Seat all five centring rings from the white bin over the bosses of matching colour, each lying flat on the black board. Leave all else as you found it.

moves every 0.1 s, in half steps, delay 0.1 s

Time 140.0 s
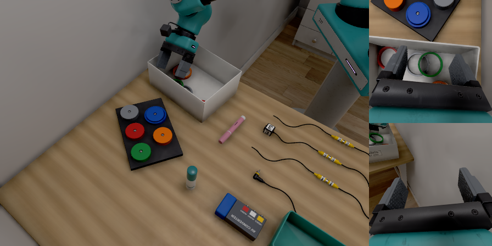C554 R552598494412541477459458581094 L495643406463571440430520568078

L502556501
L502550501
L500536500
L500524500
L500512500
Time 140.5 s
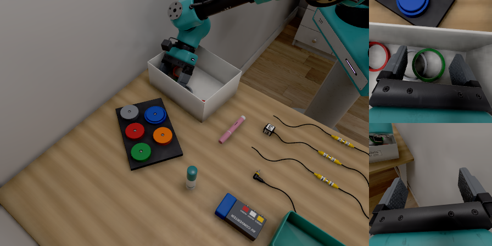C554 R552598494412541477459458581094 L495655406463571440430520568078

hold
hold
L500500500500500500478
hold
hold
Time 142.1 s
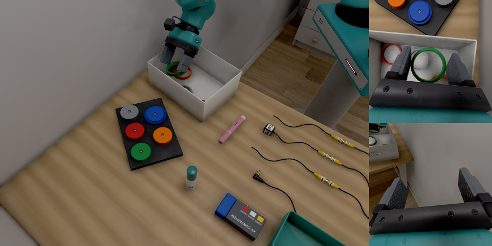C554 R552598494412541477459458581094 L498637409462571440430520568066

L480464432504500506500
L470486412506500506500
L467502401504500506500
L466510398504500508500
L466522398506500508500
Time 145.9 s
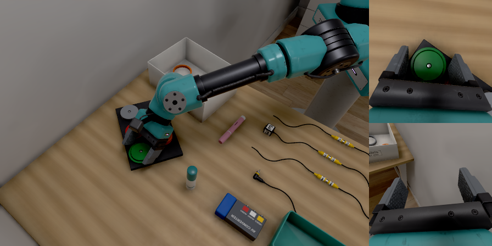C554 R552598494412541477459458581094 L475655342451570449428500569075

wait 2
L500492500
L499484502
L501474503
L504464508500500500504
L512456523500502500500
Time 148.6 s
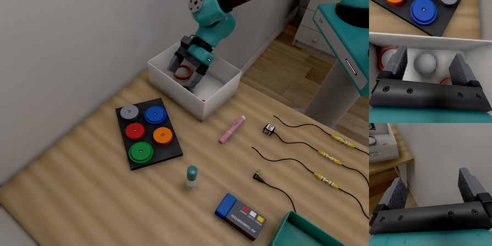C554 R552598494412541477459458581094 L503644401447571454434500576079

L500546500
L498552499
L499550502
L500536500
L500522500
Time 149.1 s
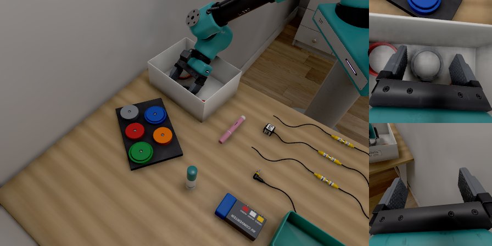C554 R552598494412541477459458581094 L503656401447571454434500575079

L500512500
hold
hold
L500500500500500500478
hold
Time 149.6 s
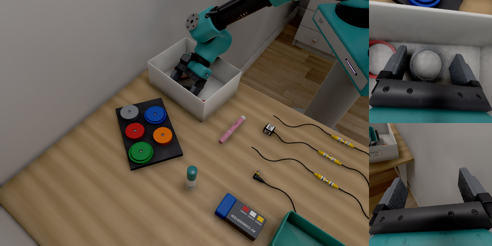C554 R552598494412541477459458581094 L503658401447571454434500576079

hold
hold
hold
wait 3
L500492500
L500480500
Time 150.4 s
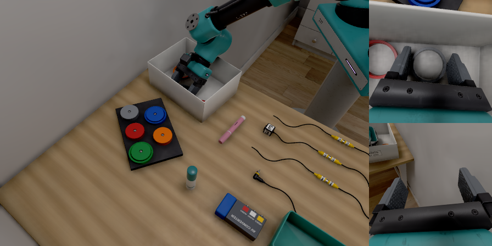C554 R552598494412541477459458581094 L503658401447571454434500576066

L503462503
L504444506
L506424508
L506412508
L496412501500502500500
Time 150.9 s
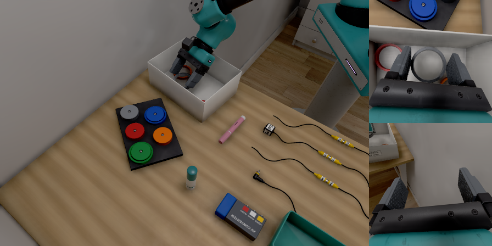C554 R552598494412541477459458581094 L504643402447571454434500576066

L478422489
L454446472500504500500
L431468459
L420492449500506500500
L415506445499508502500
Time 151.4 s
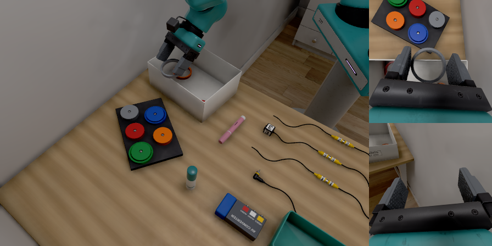C554 R552598494412541477459458581094 L493628396446571455437501577066

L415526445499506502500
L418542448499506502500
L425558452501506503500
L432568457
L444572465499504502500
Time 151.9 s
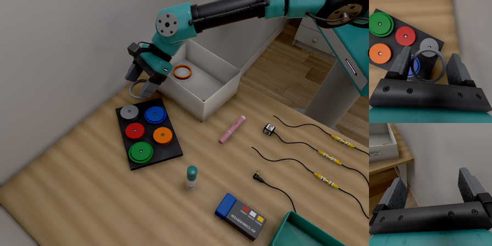C554 R552598494412541477459458581094 L471637382443571459441500581066

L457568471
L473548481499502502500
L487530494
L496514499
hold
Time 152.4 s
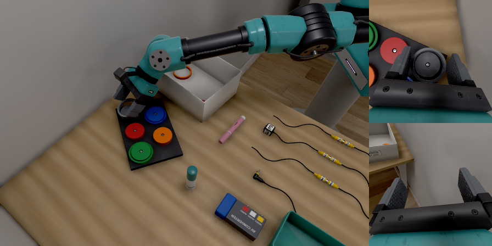C554 R552598494412541477459458581094 L462650377442571460443500582066

hold
L500500500
hold
L500502500497500503500
L502506501493500508500
L502506501492500510500
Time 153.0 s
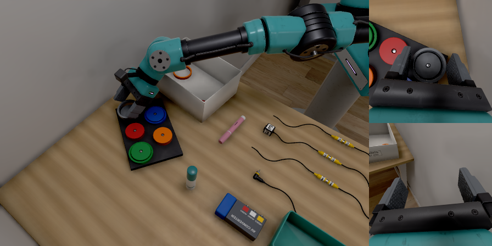C554 R552598494412541477459458581094 L462651376440569458443500582066

L501506503492500510500
L501506503494500506500
L501510503
L500510500
L500510500
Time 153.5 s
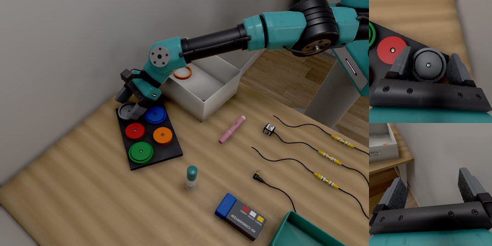C554 R552598494412541477459458581094 L463653377437563455443501582066

L500510500
L500510500
L500508500
L500508500
L500508500
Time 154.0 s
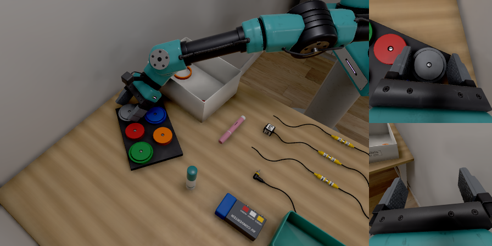C554 R552598494412541477459458581094 L463655377436563455443500582066

L500508500
hold
hold
L500504500
L500500500500500500510
L500498500500500500503
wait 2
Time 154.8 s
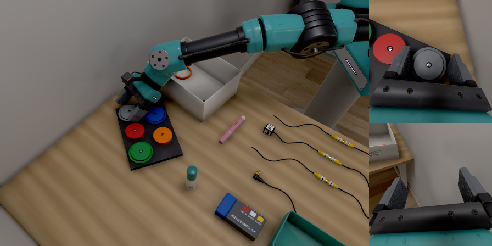C554 R552598494412541477459458581094 L463655377436563455443500582069

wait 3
L500494500
L500484500
L499472502500502500500
L503462505501504498462
L512456514502508494500
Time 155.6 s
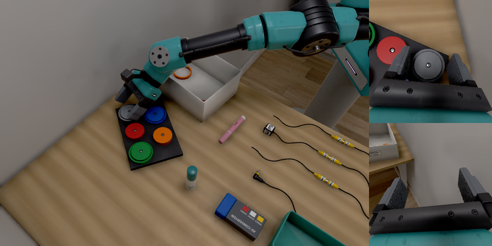C554 R552598494412541477459458581094 L463651377436563456443500582069

L522450528501514490500
L533448542502520486500
L541448553504526482500
L546456559504530480500
L547464562505530478500
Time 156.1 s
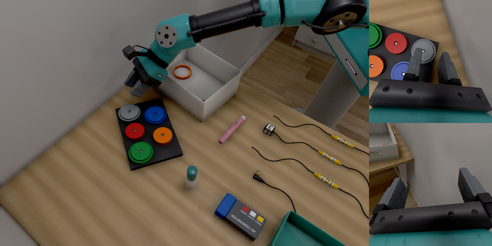C554 R552598494412541477459458581094 L470638386437570466457504590031

L549476562505530478500
L549488562505530478500
L548500560505530478500
L547506562505530478500
L549510562505532478500
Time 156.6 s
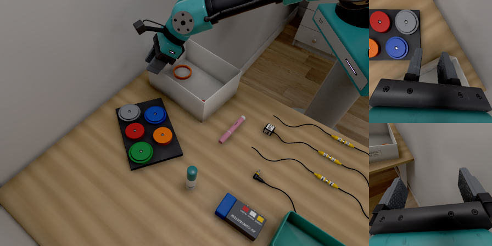C554 R552598494412541477459458581094 L483632403445582486485507599031

L549512562504532480500
L549520562504530480500
L549526562505528478500
L542536552506526483500
L533544540504520487500
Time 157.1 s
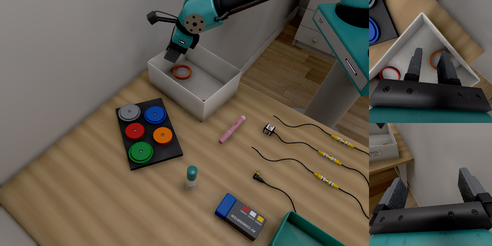C554 R552598494412541477459458581094 L497637420460592503514503599031

L521542526503512490500
L508530513501506496500
L503516503
hold
hold
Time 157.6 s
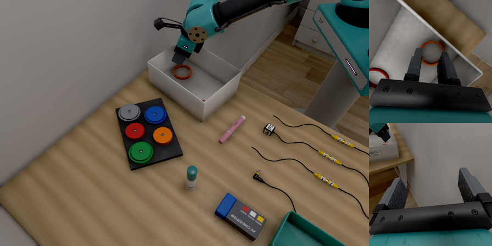C554 R552598494412541477459458581094 L502645426467594508525500597031

hold
L500516500501500498477
L500532500
L500550500
L498556499
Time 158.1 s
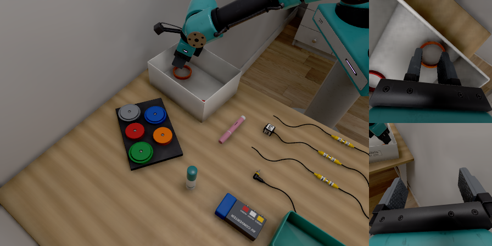C554 R552598494412541477459458581094 L502650426467594509525500597031

L499552496500496500500
L503536490500494500500
L504520482499486502500
L503508472500478500500
L503502465500470500500
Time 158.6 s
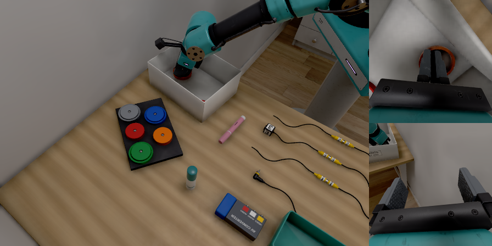C554 R552598494412541477459458581094 L502660423466594506517500599005

L502502463500466500500
L500500468498470499500
L500498473498474499500
L501486484500484500500
L499474491500492500540
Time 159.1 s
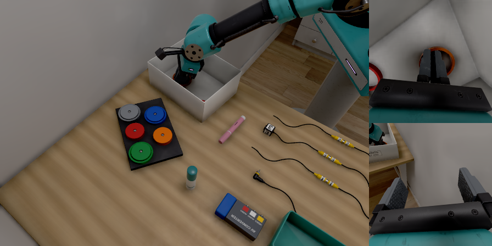C554 R552598494412541477459458581094 L502660415466594497490500599005

L498470499500496500540
L499476504500496500540
L500486506500496500540
L499494510500496500540
L499498510500496500540
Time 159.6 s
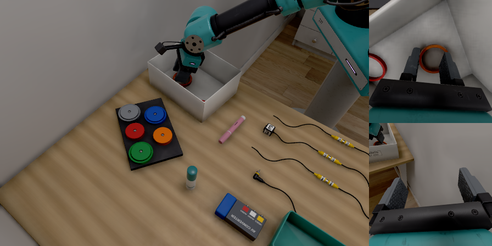C554 R552598494412541477459458581094 L502654415466594495485500599043

L501500511500496500500
L499500508500496500500
L499500508500496500500
L500500506
L501500504
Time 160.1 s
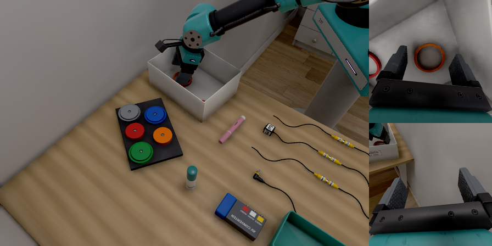C554 R552598494412541477459458581094 L502654418467594494482500598078

hold
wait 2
L502504501500498500503
L502512501
L504520501
L504524501
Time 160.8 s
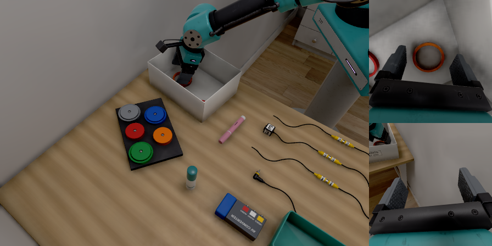C554 R552598494412541477459458581094 L502655418467594494481500598081

L502522501
L500520500
L500514500
L500510500
hold
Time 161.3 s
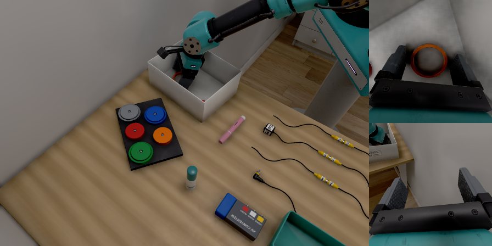C554 R552598494412541477459458581094 L503660418467594494481500598081

hold
L500498500500500500475
hold
hold
hold
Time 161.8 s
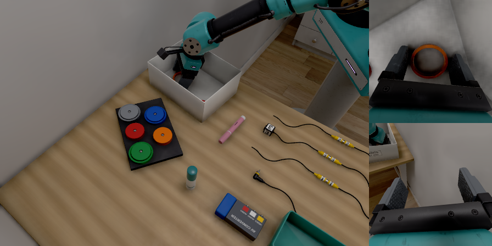C554 R552598494412541477459458581094 L503661418467594494481500598071

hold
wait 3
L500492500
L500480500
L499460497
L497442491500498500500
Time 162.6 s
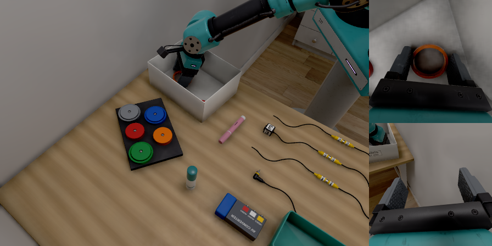C554 R552598494412541477459458581094 L503659418467594494481500598066

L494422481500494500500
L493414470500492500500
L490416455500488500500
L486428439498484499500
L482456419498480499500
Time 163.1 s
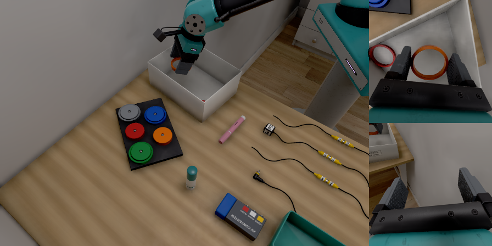C554 R552598494412541477459458581094 L501638411467594492475500597066

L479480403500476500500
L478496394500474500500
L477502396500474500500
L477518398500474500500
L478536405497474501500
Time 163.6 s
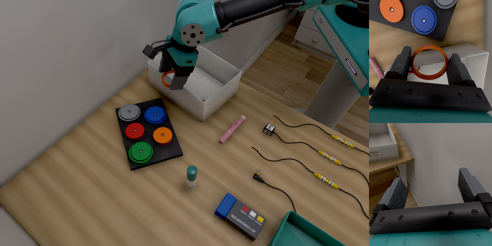C554 R552598494412541477459458581094 L496632385470594485454500589066

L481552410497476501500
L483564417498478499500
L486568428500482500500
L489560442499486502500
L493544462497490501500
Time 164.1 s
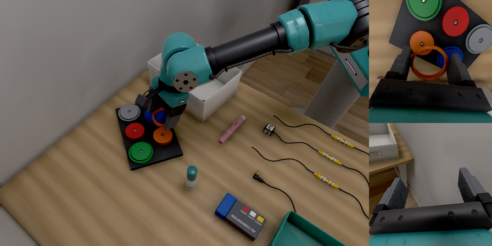C554 R552598494412541477459458581094 L491646361475594479436500577066

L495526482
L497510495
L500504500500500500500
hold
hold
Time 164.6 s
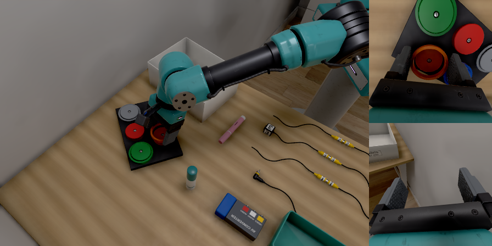C554 R552598494412541477459458581094 L489653356475594477432501574066

hold
L500504500
L499508502
L499510502502500501500
L500508500
L501510498
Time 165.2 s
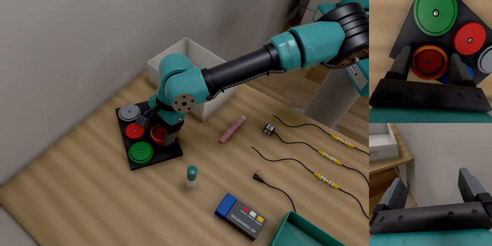C554 R552598494412541477459458581094 L489655356475594477432500574066

L500510500
L500510500
L500508500
L500510500
L500508500
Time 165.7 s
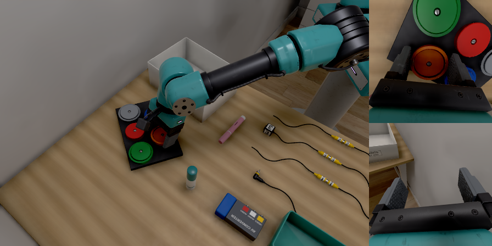C554 R552598494412541477459458581094 L489657356475594477432500574066

L500506500
L500504500
hold
hold
L500500500500500500510
L500500500500500500504
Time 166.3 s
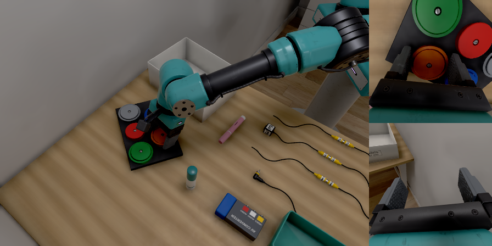C554 R552598494412541477459458581094 L489658356475594477432500574066

hold
hold
hold
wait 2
L500494500
L500484500
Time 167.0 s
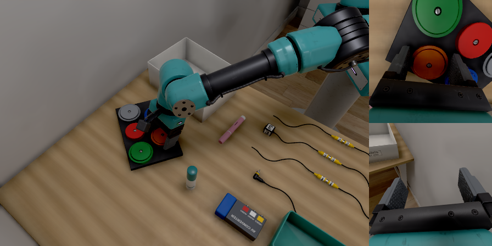C554 R552598494412541477459458581094 L489658356475594477432500574070

L501470503500498500500
L503462503500496500460
L510458508499490502500
L518458516497480503500
L524458524496472505500
